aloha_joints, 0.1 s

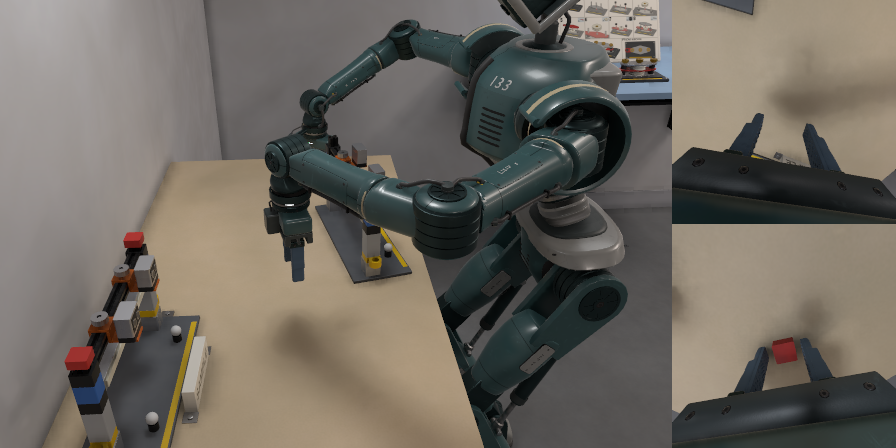R joints 91 66 -117 91 -90 63 -32, 447 -411 15, 1 0 -100, 83 -55 1, 46. L joints 86 41 -87 92 -94 90 -117, 501 201 138, 0 1 -100, -22 98 0, 56. Torso joints 348. Base. Camera 473 1076 734, -5 -86 -51, -100 6 -1
[1.496, 0.724, -1.518, 1.611, -1.635, 1.578, -2.037, 0.51, 1.583, 1.150, -2.042, 1.582, -1.577, 1.106, -0.552, 0.42, 0.348, 0.000, 0.000, 0.000]

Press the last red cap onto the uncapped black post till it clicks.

[1.496, 0.724, -1.518, 1.611, -1.634, 1.578, -2.037, 0.51, 1.583, 1.150, -2.042, 1.582, -1.577, 1.106, -0.552, 0.05, 0.348, 0.000, 0.000, 0.000]
